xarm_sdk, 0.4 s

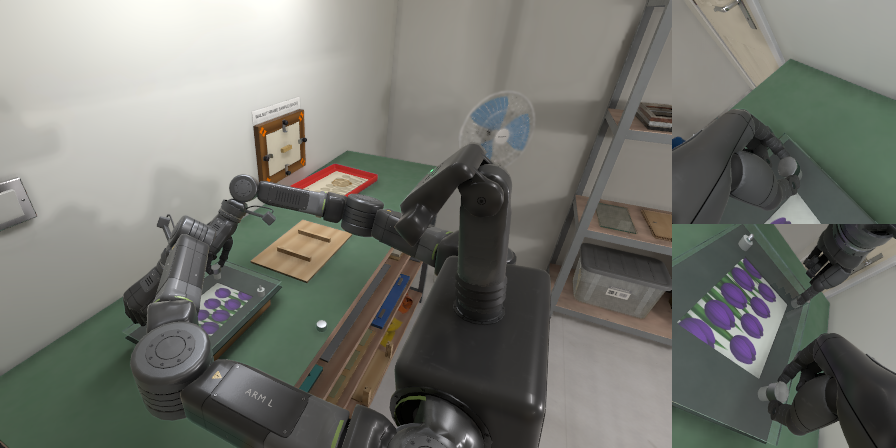R 678 -85 77, 24 -2 -97, 7 100 0, 9, tips 14 29 124, 15 63 125, 6 44 70, -10 40 62, -21 40 55. L 674 115 76, 21 -7 -97, -32 -95 -1, 8, tips 15 -31 124, 15 -64 125, 6 -43 70, -10 -41 62, -21 -40 56. Base. Camera 43 441 652, 41 -76 -50, -88 -48 1
right.set_servo_cartesian([677.6, -85.0, 77.2, -179.9, 13.9, 176.2])
right.set_gripper_position(82)
right.move_thumb(14.5, 29.3, 124.1)
right.move_index(15.2, 63.3, 125.2)
right.move_middle(6.5, 44.0, 69.8)
right.move_ring(-9.7, 40.1, 61.5)
right.move_little(-20.8, 40.0, 55.1)
left.set_servo_cartesian([674.1, 114.6, 76.3, -179.7, -12.9, -18.7])
left.set_gripper_position(69)
left.move_thumb(14.9, -30.6, 124.1)
left.move_index(15.2, -63.5, 124.6)
left.move_middle(6.4, -43.3, 70.2)
left.move_ring(-9.8, -40.5, 62.0)
left.move_little(-20.9, -39.7, 56.0)
base.move(0.0, 0.0, 0.0)

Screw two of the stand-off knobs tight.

right.set_servo_cartesian([678.3, -84.5, 77.7, -179.9, 9.6, 132.7])
right.set_gripper_position(0)
right.move_thumb(17.4, 43.2, 120.1)
right.move_index(17.3, 48.6, 120.5)
right.move_middle(6.5, 44.1, 64.9)
right.move_ring(-9.6, 41.0, 56.8)
right.move_little(-20.9, 39.9, 52.6)
left.set_servo_cartesian([674.4, 115.9, 77.9, -179.8, -6.5, -62.2])
left.set_gripper_position(0)
left.move_thumb(16.8, -46.8, 118.7)
left.move_index(17.3, -50.4, 120.3)
left.move_middle(6.4, -43.3, 66.1)
left.move_ring(-9.8, -40.6, 58.0)
left.move_little(-20.9, -39.7, 54.0)
